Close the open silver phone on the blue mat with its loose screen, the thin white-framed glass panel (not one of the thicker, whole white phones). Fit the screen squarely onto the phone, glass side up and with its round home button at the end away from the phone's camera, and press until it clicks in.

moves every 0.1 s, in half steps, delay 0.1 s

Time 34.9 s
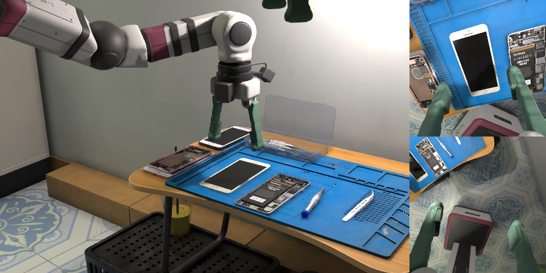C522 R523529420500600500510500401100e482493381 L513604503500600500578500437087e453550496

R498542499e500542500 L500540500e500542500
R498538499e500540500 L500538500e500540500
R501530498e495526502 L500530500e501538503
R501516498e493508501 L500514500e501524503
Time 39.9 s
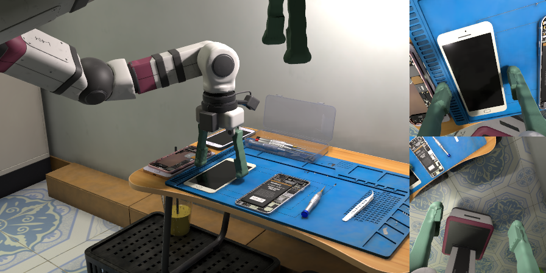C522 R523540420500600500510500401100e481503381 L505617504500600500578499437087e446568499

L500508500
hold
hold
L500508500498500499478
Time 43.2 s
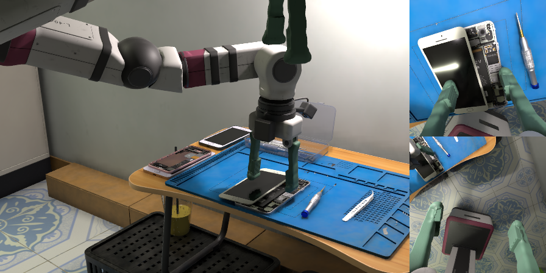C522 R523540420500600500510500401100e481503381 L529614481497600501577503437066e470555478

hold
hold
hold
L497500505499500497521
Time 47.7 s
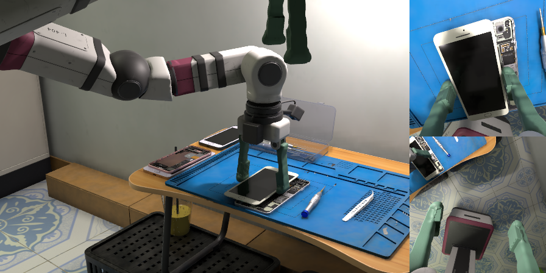C522 R523540420500600500510500401100e481504381 L524616485500600500578500437072e464561483

hold
hold
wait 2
L509500491501502498500
L516500484
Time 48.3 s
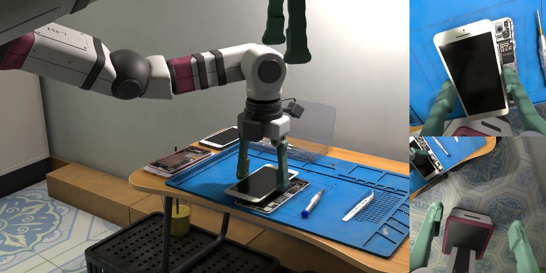C522 R523540420500600500510500401100e481504381 L524615486499600500578500437072e464561484

L518500480500502500500
L519500483
L514504487
L507506492
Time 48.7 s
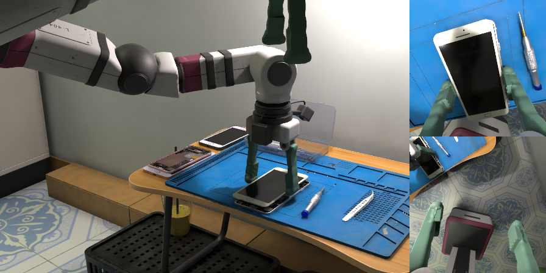C522 R523540420500600500510500401100e481504381 L528615482500600500577500436072e468558480

L502504496
hold
hold
L501502503
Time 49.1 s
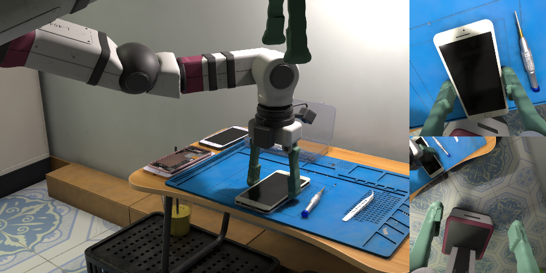C522 R523540420500600500510500401100e481504381 L529616481500600500577500436072e469557479

L501506503
L500506500
L500506500
L500506500
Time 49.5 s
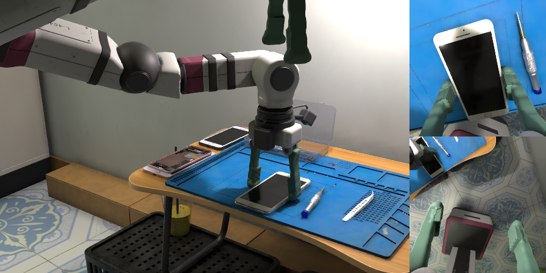C522 R523540420500600500510500401100e481504381 L529618481500600500577500436072e469557479

L500508500
hold
hold
L499504502
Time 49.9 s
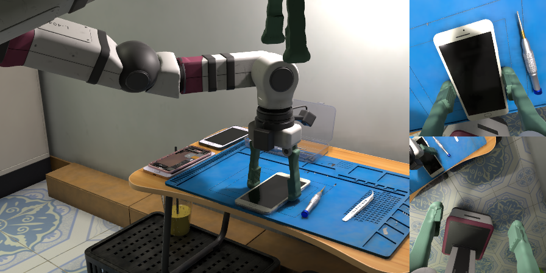C522 R523540420500600500510500401100e481504381 L529618481500600500577500436072e469557479

L499500502
L499494502
L500490500
hold
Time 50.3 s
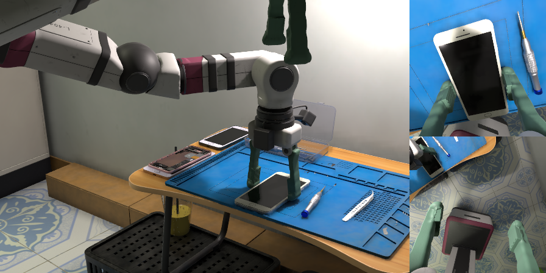C522 R523540420500600500510500401100e481504381 L529617481500600500577500436072e469557479

hold
hold
L500502500
L500504500
L500504500
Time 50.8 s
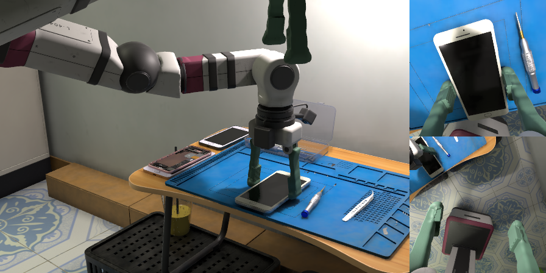C522 R523540420500600500510500401100e481504381 L529617481500600500577500436072e469557479

L500502500500500500515
hold
hold
hold
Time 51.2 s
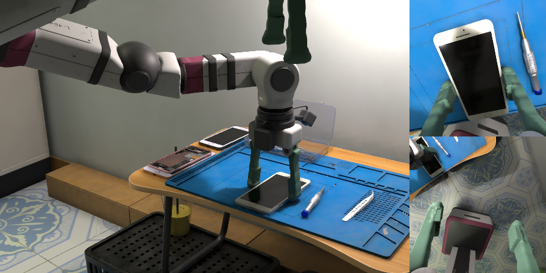C522 R523540420500600500510500401100e481504381 L529618481500600500577500436072e469557479

hold
hold
L500498500
L500488500
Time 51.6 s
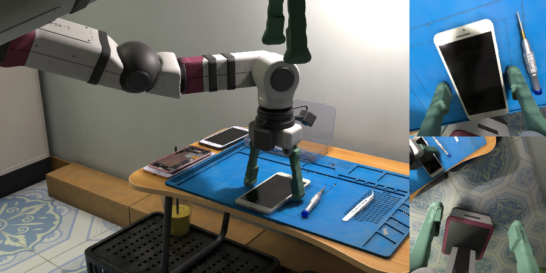C522 R523540420500600500510500401100e481504381 L529618481500600500577500436087e469557479

L500474500
L498460499
L498448499
L500434500
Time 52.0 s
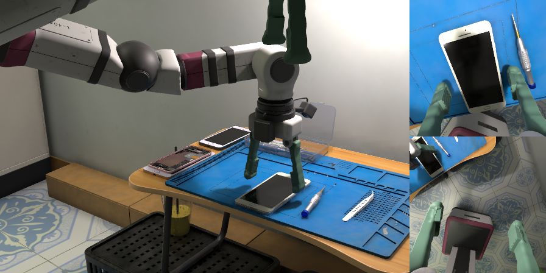C522 R523540420500600500510500401100e481504381 L529612481500600500577500436087e468557480

L500428500
L500440500
L500456500
L500476500
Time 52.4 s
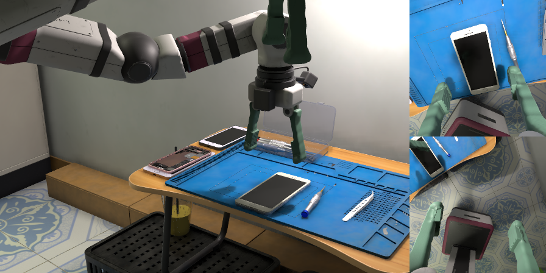C522 R523540420500600500510500401100e481504381 L529598481500600500577500436087e469553482

hold
hold
hold
hold
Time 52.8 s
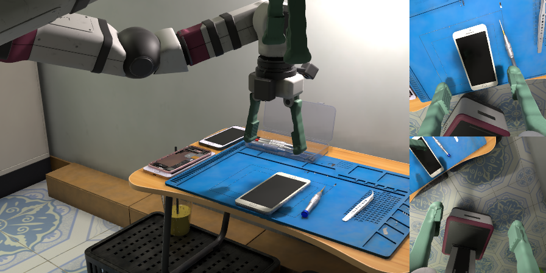C522 R523540420500600500510500401100e481504381 L529595481500600500577500436087e470551482

hold
hold
hold
hold
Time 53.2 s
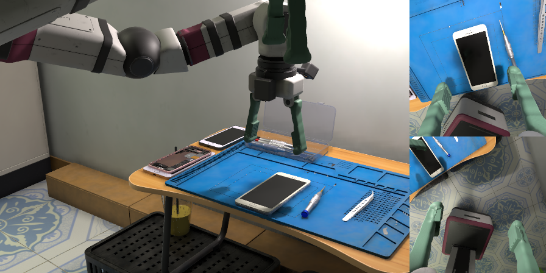C522 R523540420500600500510500401100e481504381 L529595481500600500577500436087e470551482

hold
hold
hold
hold
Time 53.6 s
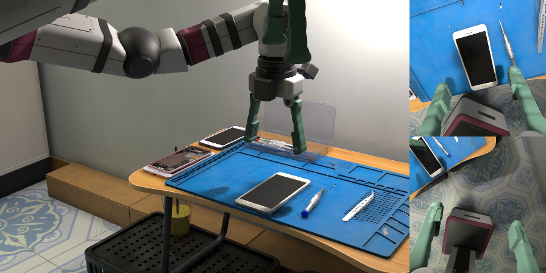C522 R523540420500600500510500401100e481504381 L529595481500600500577500436087e470551482

done
